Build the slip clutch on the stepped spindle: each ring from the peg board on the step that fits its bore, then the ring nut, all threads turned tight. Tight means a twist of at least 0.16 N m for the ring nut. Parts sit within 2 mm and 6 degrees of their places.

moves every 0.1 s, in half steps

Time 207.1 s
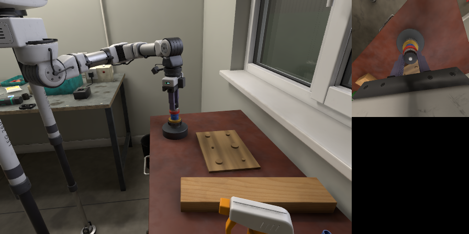C525 R496581443500600500541500591033e433533508

R499500499500542500500
R500500500500516500500
R500500500500504500500
hold
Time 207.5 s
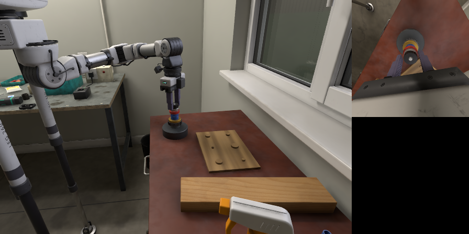C525 R496581443500600500553500585043e434535508

hold
hold
hold
R500500500500472500500
R500500500500442500500
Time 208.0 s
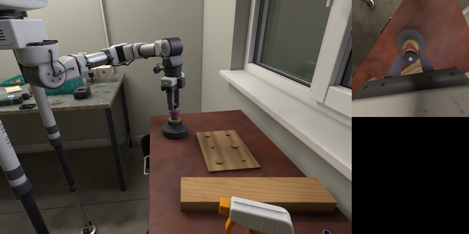C525 R496581443500600500540500592043e434534508

R500500500500416500500
R500500500500400500500
R500500500500392500500
R500500500499390501500
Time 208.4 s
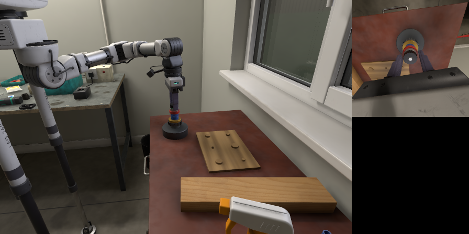C525 R496581443500600500468500595043e433532508

R500500500499390501500
R500500500500390500500e497490500
R500498500500390500500
R500500500500390500500
